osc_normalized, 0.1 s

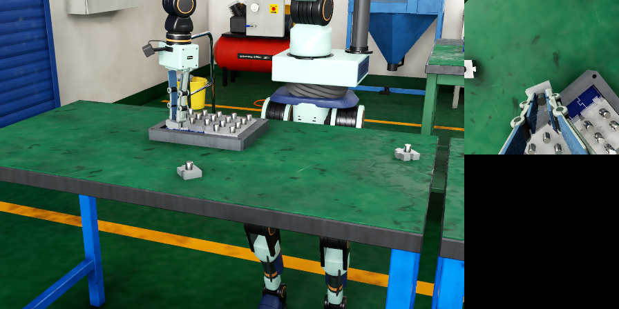R 515 -225 103, 3 -4 -100, -44 -90 2, 17. Base. Camera 1763 445 480, -87 -36 -33, -38 92 0

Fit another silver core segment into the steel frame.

[-0.148, 0.038, -0.006, -0.004, -0.011, 0.137, 1.00, 0.000, 0.000, 0.000]
